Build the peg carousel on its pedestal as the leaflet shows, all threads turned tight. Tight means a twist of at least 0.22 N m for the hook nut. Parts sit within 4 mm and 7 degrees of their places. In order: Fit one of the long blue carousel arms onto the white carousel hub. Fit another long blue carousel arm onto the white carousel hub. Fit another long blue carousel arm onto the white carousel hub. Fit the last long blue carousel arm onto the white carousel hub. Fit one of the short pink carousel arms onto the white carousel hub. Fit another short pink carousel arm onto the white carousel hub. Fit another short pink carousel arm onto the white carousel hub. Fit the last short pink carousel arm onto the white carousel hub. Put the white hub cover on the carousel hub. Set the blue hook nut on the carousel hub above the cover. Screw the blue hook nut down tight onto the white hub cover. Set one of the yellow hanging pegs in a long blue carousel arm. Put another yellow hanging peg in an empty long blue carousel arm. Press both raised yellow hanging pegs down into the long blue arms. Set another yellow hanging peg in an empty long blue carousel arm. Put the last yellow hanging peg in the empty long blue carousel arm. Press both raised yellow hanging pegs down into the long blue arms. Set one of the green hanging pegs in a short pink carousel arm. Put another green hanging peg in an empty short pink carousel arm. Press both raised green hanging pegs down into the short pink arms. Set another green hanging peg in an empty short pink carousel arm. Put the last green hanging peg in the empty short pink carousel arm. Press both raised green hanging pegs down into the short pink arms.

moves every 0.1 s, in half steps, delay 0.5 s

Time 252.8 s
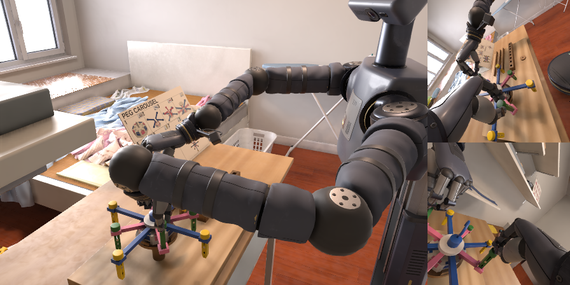C524 R459607439457588479421453462000t513543622i522551626m504551626r488551622l472553609e538568529 L475609395499600505496504400013t515468624i524441626m506438625r490458556l478459551e545572347

R496552502t501503499i499492497m501495498r500496500l500497500 L498548498500500498500
R498552502t501499500i499494498m501495498l500496500 L498548500
R500544500t501500501 L498540500
R500532500m500496498 L498530500
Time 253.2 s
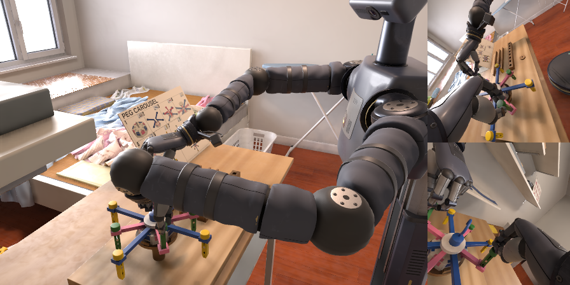C524 R460610439457588479421452462000t513546621i522551626m504551626r488551622l472553609e538569529 L475613395499600505496505400013t515468624i524441626m506438625r490458556l478459551e545573347

R500522500i498494498 L500522500
R500518502 L500516500
R500514500
Rt503500501i498493497
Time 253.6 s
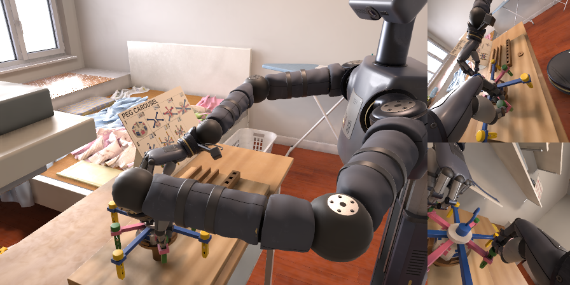C524 R459619439457588479421452462000t514545621i523550625m504551626r488547622l472549609e538576529 L475621395500600505496505400013t515468624i524441626m506438625r490458556l478459551e545576347

hold
Rt503500501
Rt503501501l500502500
Rt503500501l500500501
